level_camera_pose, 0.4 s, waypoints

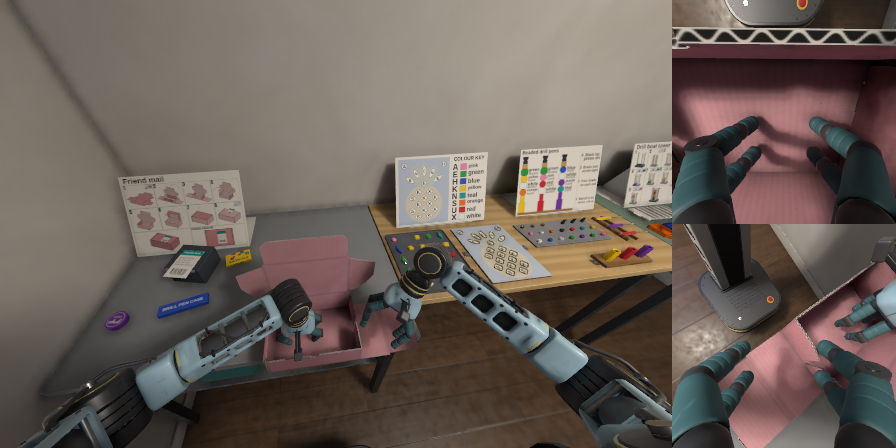R 111 559 254, -43 87 -25, -84 -28 46, 69, tips 18 -42 131, 19 43 131, -19 43 131, -19 -43 131. L -97 644 278, -2 99 13, -99 0 -13, 51, tips 19 34 131, 19 -33 131, -19 -33 131, -19 34 131. Base. Camera 1445, 0 65 76, 100 0 0
R528640314457587475416472546069t500500500i500500500m500500500r500500500 L476661320498599513401500487051t500500500i500500500m500500500r500500500 B500500500

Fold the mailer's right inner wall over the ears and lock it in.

R537643306428564474448474581068i500500499r500501500 L476664320498599514401500486051t501497501i500496501
